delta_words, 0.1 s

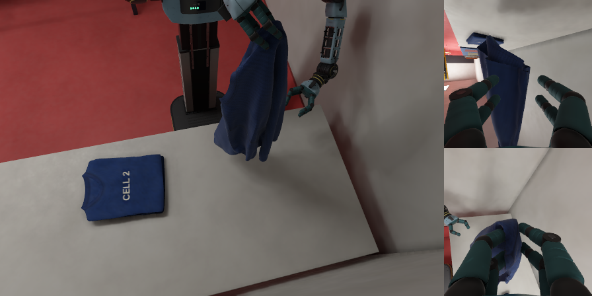R 139 541 497, 70 56 -44, -16 -48 -86, 0, tips 17 -8 132, 19 7 133, -19 7 132, -19 -5 132. L 359 1091 635, -66 20 -72, 74 0 -67, 60, tips 19 38 131, 19 -38 131, -19 -38 131, -19 38 131. Base. Camera 1362, 5 93 38, 100 -5 0

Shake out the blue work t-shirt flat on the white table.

R right 0t501528482i500461470m500462471r500536471 L right 0i500500500m500500500 B500500500
